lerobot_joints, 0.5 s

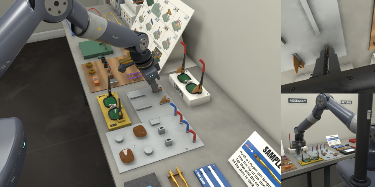R joints -35 66 58 -10 40 28, 606 351 24, 30 7 -95, -24 97 0, 6. Torso joints 521. Base. Camera 482 -470 657, 6 78 -62, 99 -11 -3
{"j1.pos": -34.8, "j2.pos": 65.8, "j3.pos": 57.7, "j4.pos": -9.7, "j5.pos": 40.2, "j6.pos": 27.6, "grip.pos": 6, "t1.pos": 520.5, "forward.pos": 0.0, "left.pos": 0.0, "turn_left.pos": 0.0}

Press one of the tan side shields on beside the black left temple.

{"j1.pos": -34.8, "j2.pos": 63.9, "j3.pos": 58.2, "j4.pos": -9.5, "j5.pos": 41.6, "j6.pos": 27.3, "grip.pos": 0, "t1.pos": 520.6, "forward.pos": -0.1, "left.pos": -0.1, "turn_left.pos": 0.0}
